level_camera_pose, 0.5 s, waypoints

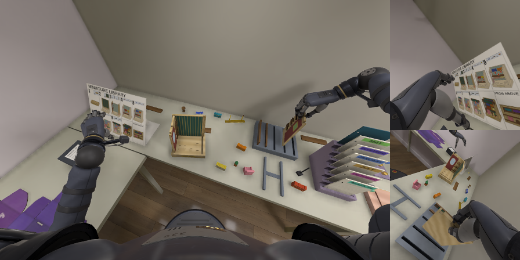R 501 439 421, 0 100 1, -98 0 22, 3, tips 16 37 125, 21 56 126, 4 54 125, -12 50 122, -28 51 109. L -397 451 374, -27 77 58, 32 64 -70, 96, tips 15 12 123, 21 -106 124, 4 -106 125, -13 -107 122, -28 -104 102. Base. Head 0 52. Camera 666, 0 79 61, 100 0 0
R625610355500600501402500522003t500500500i500500500m500500500r500500500l500500500 L401613344473577558532564430096t500500500i500500500m500500500r500500500l500500500 B500500500 E500500

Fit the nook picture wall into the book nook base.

R601602351501600503401500516000t500519492i500486494m500496498r501496498 L401613343
